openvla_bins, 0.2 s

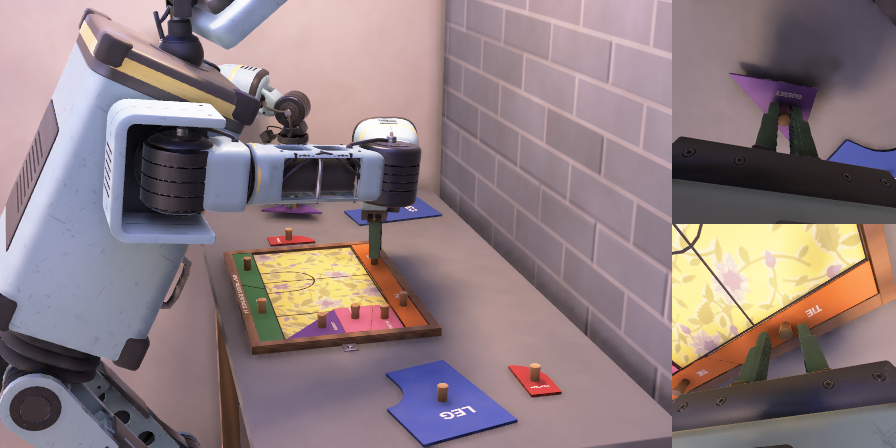R 75 46 1850, -1 95 32, 11 -32 94, 34. L -95 -53 2166, -1 95 32, 84 -17 51, 14. Base. Camera 696, 0 -95 -33

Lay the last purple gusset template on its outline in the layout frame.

132 123 98 128 128 128 78 130 116 101 128 125 127 0 128 128 128
